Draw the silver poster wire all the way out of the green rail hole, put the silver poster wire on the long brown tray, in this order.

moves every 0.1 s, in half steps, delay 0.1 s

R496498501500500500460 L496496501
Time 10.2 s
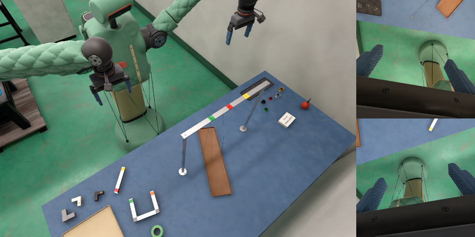C556 R438660380500600500415500447110e313628387 L573658471500600500415500447110e559622596

R513502501497500497460
R542510501492500494460
R571518502487498491460e559484489
R594522502482498488467e574478491
R604522501479498485500e581478491
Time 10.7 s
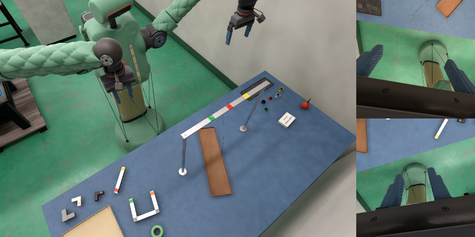C556 R450663380505600493415501447033e320625386 L573658471500600500415500447110e559622596

R609524502477498484500e585480492
R607524503476498482500e588482494 L494496502
R606524501476498482500e588486496
R606522501474498482500e591486499
R606524501474498481500e592486503
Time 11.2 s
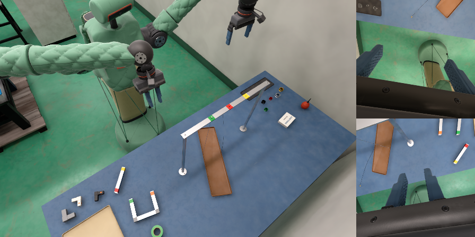C556 R480670380519594472416501445031e341619385 L573658471500600500415500447110e559622596

R610522500471498479500e593486506
R610522500471498477500e596488508
R604520501469498478500e595492510
R602518500469498478500e596492514
R596516500468496476500e594496517
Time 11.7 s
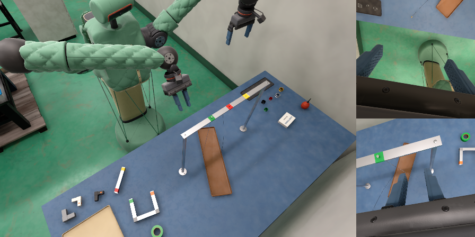C556 R513678379537577447417501444031e369614389 L573659471500600500415500447110e558622596

R589514499466496476500
R572512498469498478500
R560508499472498481500
R544504500477498484500
R527500501484498488500
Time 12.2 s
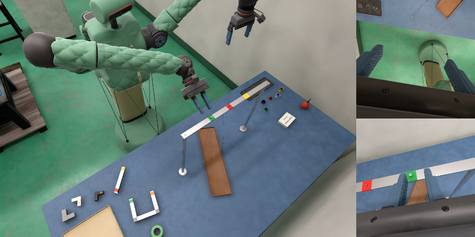C556 R532682379549554432419500442031e385613393 L573659471500600500415500447110e558622596

R515500500490498493500
hold
hold
hold
hold
R496496501
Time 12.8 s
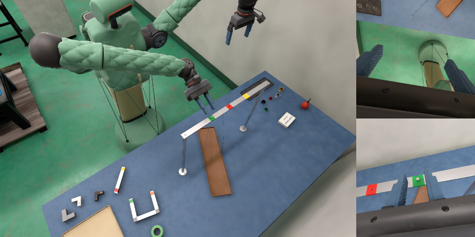C556 R536682379552548429419500441031e389613394 L573658471500600500415500447110e558622596

R494494502
hold
hold
hold
R502514491
R508530485e530522489
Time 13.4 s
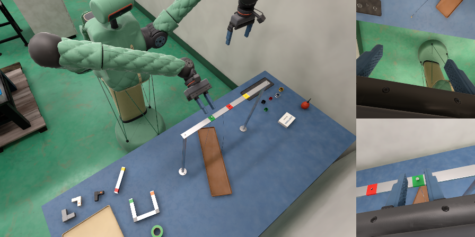C556 R535682379552548429419500441031e389613394 L573658471500600500415500447110e558622596

R508530485e531522491
R507522490e527520492
R502514493
R499504498
R496500499
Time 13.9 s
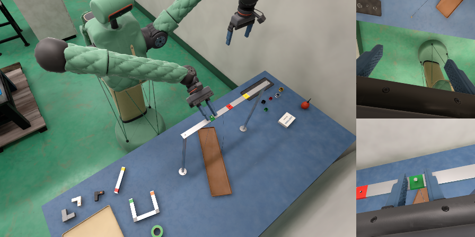C556 R538689375552548429419500441031e392617392 L573659471500600500415500447110e558622596

hold
R496498499502502499500
hold
R496498501500500500500
R496498501500500500469
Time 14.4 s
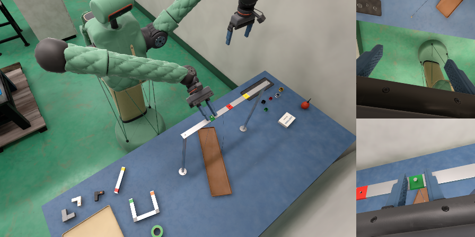C556 R538689375552548429419500441031e392617392 L573658471500600500415500447110e558622596

R496498501500500500500
hold
hold
R498496501
R498488501
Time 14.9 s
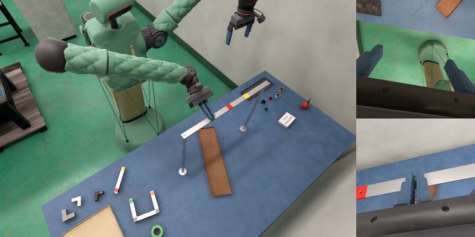C556 R538689375552548429419500441006e393617392 L573658471500600500415500447110e558622596

R498474501498500501500
R498452501
R497432503
R495412504
R496398501e491476519
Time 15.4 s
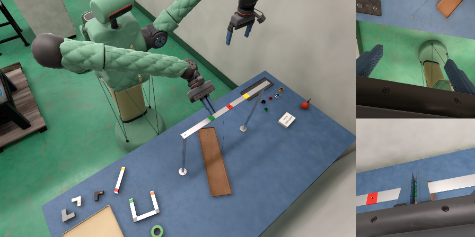C556 R538675375551547429419499441006e389612395 L573658471500600500415500447110e558622596

R496394499e492474523
R496394501e493480521
R498394501e497484518
R498396501e501484516
R496390501e503484518
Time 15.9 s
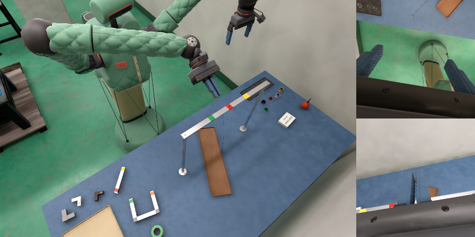C556 R539647375552548429419500441006e384605402 L573658471500600500415500447110e558622596

R494392502e505488517
R496392501e509488518
R496392501e514488519
R496396501e518492518
R496396501e521492517
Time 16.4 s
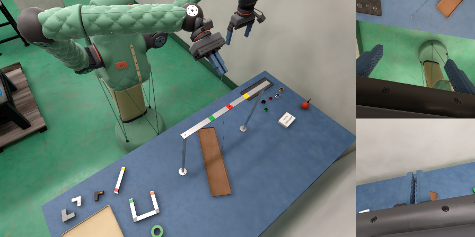C556 R538618376551548429419500441006e383599408 L573658471500600500415500447110e558622596

R496394501e526492518
R496392501e529492521
R496396501e533494522
R496396501e538496522
R494414502e537498519
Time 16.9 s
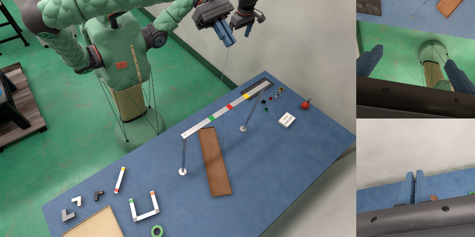C556 R539592376551548429419500441006e386596413 L573658471500600500415500447110e558622596

R494436502e533500513
R496464501e527504507
Re521506500
R496498499
hold
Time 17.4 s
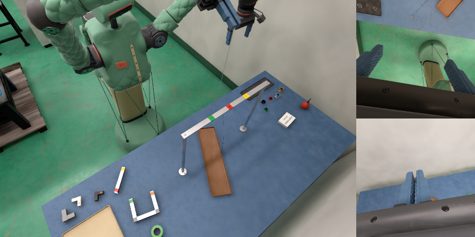C556 R539581376552547429419499441006e389594417 L573658471500600500415500447110e558622596

hold
hold
hold
R494496502
hold
R494498502
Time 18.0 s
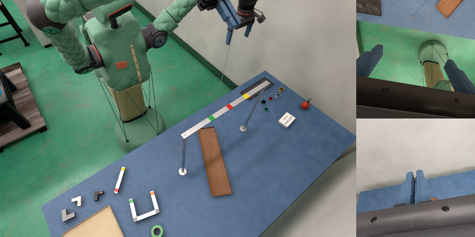C556 R538581376551547429419499441006e389594417 L573658471500600500415500447110e558622596

R494498502
hold
R499498496
R504500486502498499500
R511506474504498499500
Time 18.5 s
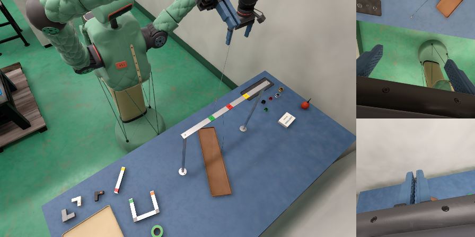C556 R539581375551547429419500441006e389595417 L573658471500600500415500447110e558622596

R515512465506500500500
R521520457510500499500
R524532452512500499500
R524544447516500499500
R525556443522500498500
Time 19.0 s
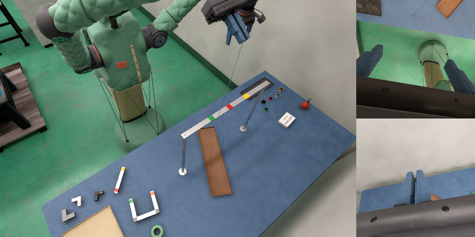C556 R545588363552554434419505441006e398603410 L573659471500600500415500447110e558622596

R524568445527500499500
R519578451529500500500
R513586459531500499500e546558464
R510592468533500499500
R505594476533502499500
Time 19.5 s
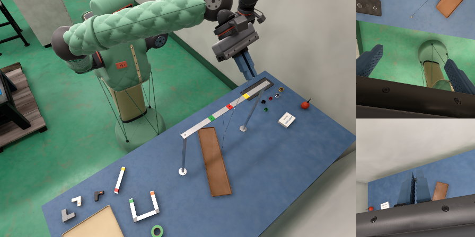C556 R552610350552570451419521445006e406616399 L573659471500600500415500447110e558622596

R503596480535502500500
R499602484535500500500
R498604486535500500500
R497598488535502500500
R496600495537502500500e524572460
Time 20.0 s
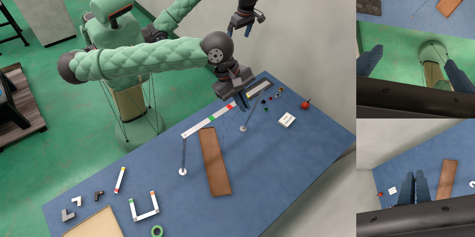C556 R554635345552581473419536454006e406629388 L573658471500600500415500447110e558622596

R495602497537500500500e520574461
R491598498535500500500e520576461
R492600500536500502500e521582465
R492600502536500502500e522584467
R492600502537500500500e520588467
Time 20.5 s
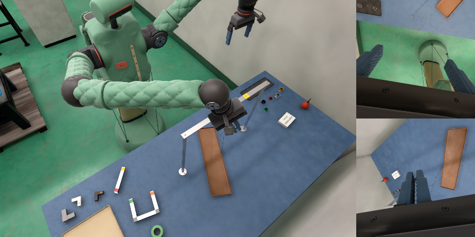C556 R553664343551586501418549470005e406647376 L573658471500600500415500447110e558622596

R491600505537500500500
R491598507536500502500
R490598507536500502500
R490598507535500500500
R492596509535500500500e523592485
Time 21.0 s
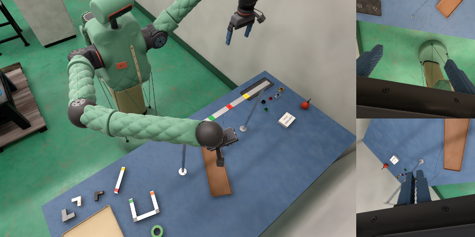C556 R552692344550581531417555489005e405669367 L573658471500600500415500447110e558622596

R493592510534500503500e527586492
R492578509530500502500e528576496
R494566508525500501500e527572501
R493550506521500500500e528560502
R493540506515500500500
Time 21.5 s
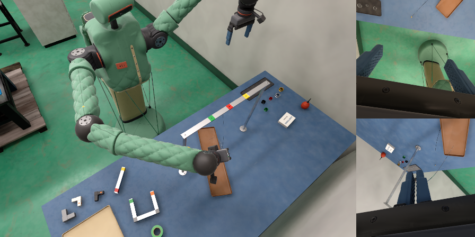C556 R551716346549569553416555506005e405689363 L573659471500600500415500447110e558623597

R495526504510500499500
R495518504506500500500
hold
hold
hold
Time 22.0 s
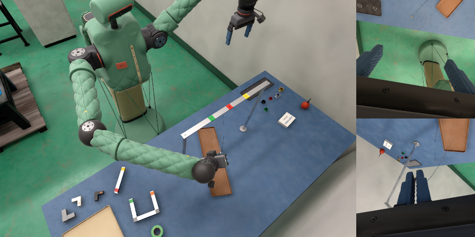C556 R550724347549564559416554510005e405695362 L573658471500600500415500447110e558622597

hold
hold
hold
R498496499
hold
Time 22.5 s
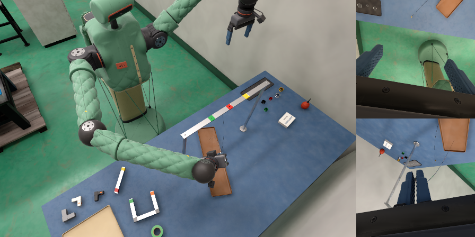C556 R550724347549564559416554510005e405695362 L573658471500600500415500447110e558622597

hold
hold
hold
hold
hold
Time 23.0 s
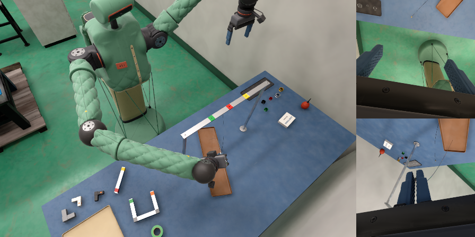C556 R551724347549565559416554510005e406695362 L573658471500600500415500447110e558622597

hold
hold
hold
hold
hold
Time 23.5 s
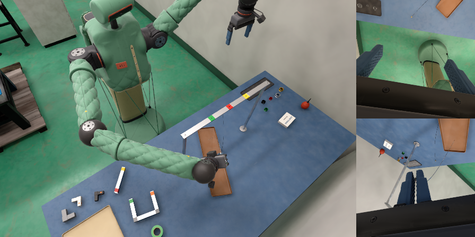C556 R551724347549564559416554510005e406695362 L573658471500600500415500447110e558622597

hold
hold
hold
hold
hold
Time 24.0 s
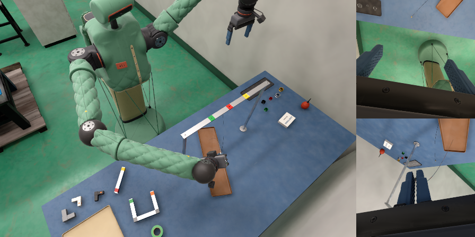C556 R551724347549564559416554510005e406695362 L573658471500600500415500447110e558622597

hold
hold
hold
hold
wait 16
R496520501
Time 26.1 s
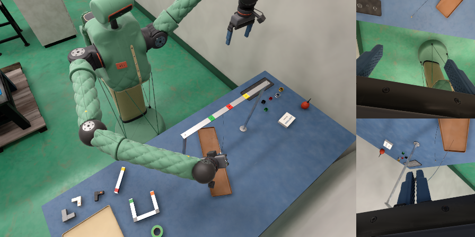C556 R551724347549564559416554510005e406695362 L573658471500600500415500447110e558622597

R496542495500502500500
R499556467494500502500
R502556435487496504500
R508562425481494506500
R510570424479496506500
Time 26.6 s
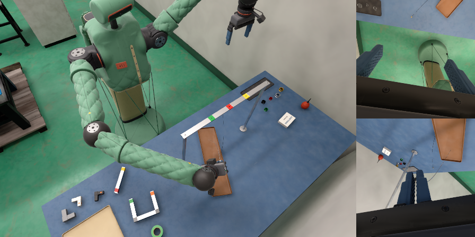C556 R551735339547568557415553507005e410700364 L573658471500600500415500447110e558622596

R510576435477496507500
R507584446474496505500
R507590460473496506500
R505598474470496504500
R504600493472496504500
